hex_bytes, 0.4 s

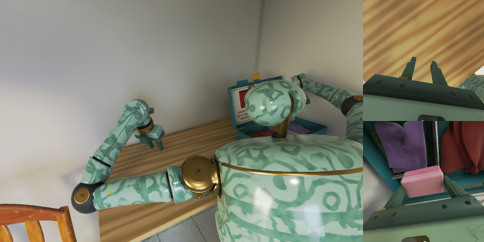R 597 437 983, -8 98 18, -89 1 -46, 93. L -138 391 642, 15 93 35, 92 0 -40, 38. Base. Camera 544, -3 40 92, 100 8 0

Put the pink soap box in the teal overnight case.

7397FD8358147F2801355800800800800800800A6F800800800
